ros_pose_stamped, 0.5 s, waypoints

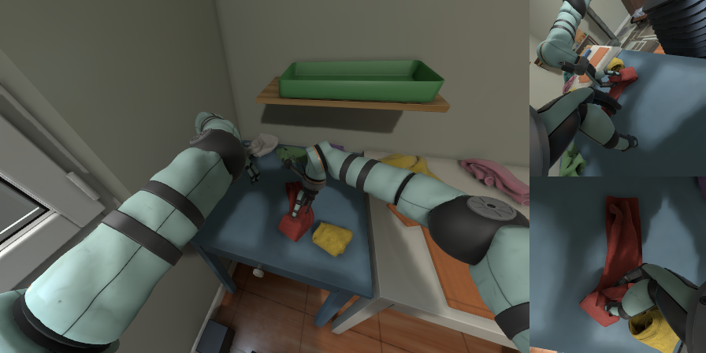R 549 60 781, -68 35 -64, 57 -29 -77, 17, tips 12 24 104, 18 54 105, 3 54 105. L 610 249 842, 0 0 -100, 15 99 0, 52, tips 13 -7 105, 18 -72 106, 3 -72 105. Base. Head 17 29. Camera 219 28 1258, 68 26 -68, 29 -96 -8
right_pose: {position: {x: 0.5491, y: 0.0597, z: 0.7811}, orientation: {x: -0.773, y: -0.472, z: 0.220, w: 0.363}}
right_gripper: {position: 0.0170}
right_thumb: {thumb_x: 0.0123, thumb_y: 0.0243, thumb_z: 0.1044}
right_index: {index_x: 0.0178, index_y: 0.0538, index_z: 0.1051}
right_middle: {middle_x: 0.0032, middle_y: 0.0540, middle_z: 0.1050}
left_pose: {position: {x: 0.6097, y: 0.2492, z: 0.8424}, orientation: {x: -0.074, y: -0.997, z: 0.001, w: 0.002}}
left_gripper: {position: 0.0522}
left_thumb: {thumb_x: 0.0126, thumb_y: -0.0069, thumb_z: 0.1046}
left_index: {index_x: 0.0179, index_y: -0.0715, index_z: 0.1056}
left_middle: {middle_x: 0.0035, middle_y: -0.0720, middle_z: 0.1053}
base: {forward: 0.0000, left: 0.0000, turn_left: 0.000}
head: {pan: 0.300, tilt: 0.500}

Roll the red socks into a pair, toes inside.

right_pose: {position: {x: 0.5680, y: 0.0498, z: 0.7885}, orientation: {x: -0.780, y: -0.475, z: 0.212, w: 0.348}}
right_gripper: {position: 0.0226}
right_thumb: {thumb_x: 0.0124, thumb_y: 0.0218, thumb_z: 0.1043}
right_index: {index_x: 0.0178, index_y: 0.0574, index_z: 0.1051}
right_middle: {middle_x: 0.0032, middle_y: 0.0568, middle_z: 0.1050}
left_gripper: {position: 0.0526}
left_thumb: {thumb_x: 0.0126, thumb_y: -0.0066, thumb_z: 0.1046}
left_index: {index_x: 0.0179, index_y: -0.0717, index_z: 0.1056}
left_middle: {middle_x: 0.0035, middle_y: -0.0716, middle_z: 0.1053}
